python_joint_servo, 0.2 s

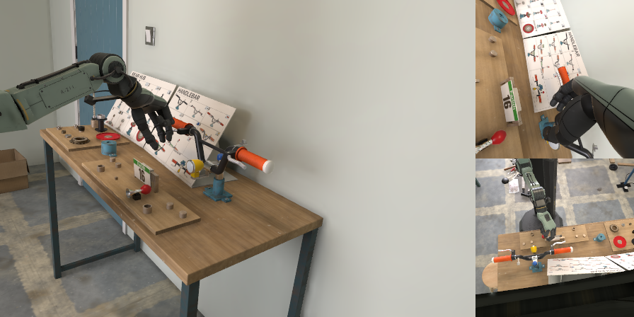R joints -45 -14 124 -4 -63 -30, 401 291 180, 42 -9 -90, 38 92 8, 48, tips 19 23 149, 31 90 150, 8 89 150, -13 48 80. Torso joints 794. Base. Camera 450 -727 498, 17 93 -33, 98 -15 11
arm.servo_j([-0.778, -0.239, 2.161, -0.061, -1.092, -0.522])
arm.gripper.move(0.048)
arm.move_thumb(0.019, 0.023, 0.149)
arm.move_index(0.031, 0.090, 0.150)
arm.move_middle(0.008, 0.089, 0.150)
arm.move_ring(-0.013, 0.048, 0.080)
torso.move(0.794)
base.move(0.000, 0.000, 0.000)

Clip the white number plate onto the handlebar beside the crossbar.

arm.servo_j([-0.917, -0.259, 2.136, -0.289, -1.042, -0.193])
arm.move_thumb(0.020, 0.023, 0.149)
arm.move_index(0.031, 0.090, 0.149)
arm.move_middle(0.008, 0.090, 0.150)
